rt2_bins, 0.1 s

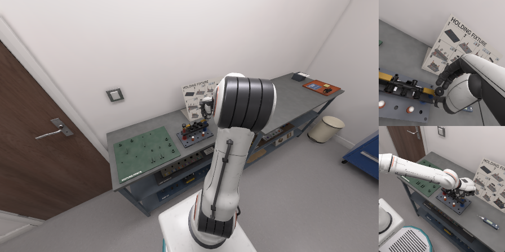R 567 -318 158, -1 0 -100, 97 -23 -1, 30, tips 21 41 177, 34 92 178, 8 92 178, -14 57 94, -31 55 85. Base. Head -28 45. Camera 13 116 745, 63 -34 -70, -47 -88 0

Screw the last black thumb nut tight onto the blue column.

0 128 128 128 127 127 146 199 128 128 128 128 128 128 128 128 128 128 128 128 128 128 128 128 128 128 128 128
